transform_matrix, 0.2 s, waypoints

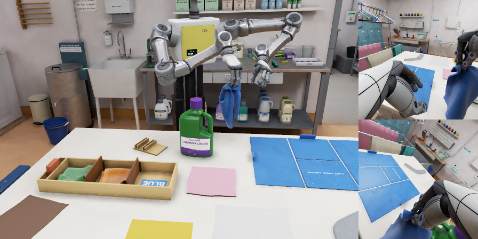R 599 37 311, 4 0 -100, 100 2 4, 1, tips 16 39 135, 25 55 135, 7 56 137, -11 52 132. L 519 197 272, 20 -60 -78, -98 -19 -11, 32, tips 15 -26 134, 25 -75 135, 7 -74 135, -11 -75 131. Base. Camera 1919 -615 746, -89 24 -40, 27 96 -4
right matrix: -0.023 0.999 0.042 0.599 1.000 0.023 -0.001 0.037 -0.002 0.042 -0.999 0.311; gripper: 0.001; thumb: 0.016 0.039 0.135; index: 0.025 0.055 0.135; middle: 0.007 0.056 0.137; ring: -0.011 0.052 0.132
left matrix: 0.080 -0.977 0.199 0.519 -0.780 -0.186 -0.597 0.197 0.620 -0.108 -0.777 0.272; gripper: 0.032; thumb: 0.015 -0.026 0.134; index: 0.025 -0.075 0.135; middle: 0.007 -0.074 0.135; ring: -0.011 -0.075 0.131
base: 0.000 0.000 0.000

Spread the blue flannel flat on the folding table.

right matrix: -0.128 0.992 0.021 0.543 0.992 0.128 -0.001 -0.006 -0.004 0.021 -1.000 0.334; gripper: 0.000; thumb: 0.019 0.064 0.126; index: 0.022 0.044 0.131; middle: 0.006 0.046 0.132
left matrix: 0.161 -0.937 0.311 0.510 -0.587 -0.344 -0.732 0.140 0.793 -0.065 -0.606 0.241
